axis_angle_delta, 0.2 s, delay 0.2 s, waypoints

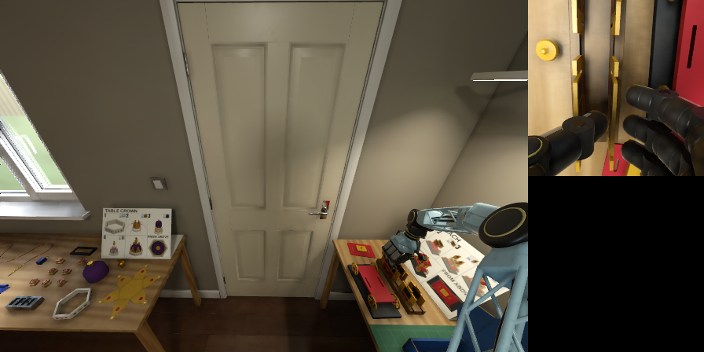R 783 -278 123, -3 9 -100, -24 97 9, 13, tips 0 -20 176, 30 17 178, 0 17 178, -30 17 178. Base. Camera 28 226 940, 85 23 -47, 25 -97 0

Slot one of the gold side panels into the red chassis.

position: 0.1 -0.1 -2.5; gripper: 1.4; thumb: 0.0 -0.1 -0.1; index: 0.0 0.0 0.0; middle: 0.0 0.0 0.0; ring: 0.0 0.0 0.0
base: 0.0 0.0 0.0
